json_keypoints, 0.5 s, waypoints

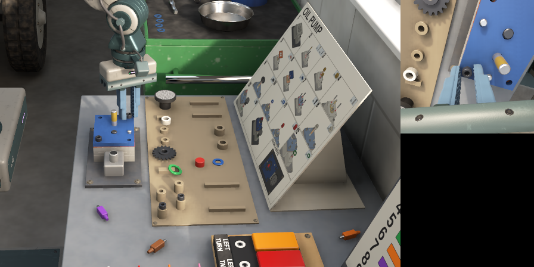R 440 -118 64, 0 -1 -100, -92 -38 0, 17. Base. Camera 431 -1311 766, 12 84 -53, 99 -11 5
{"arm": {"points": [440.1, -116.6, 184.3, 457.2, -110.7, 64.3, 423.4, -124.8, 64.3]}, "base": [0.0, 0.0, 0.000]}

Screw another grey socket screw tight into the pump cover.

{"arm": {"points": [439.8, -117.3, 184.1, 440.0, -99.6, 64.0, 441.0, -136.1, 64.2]}}
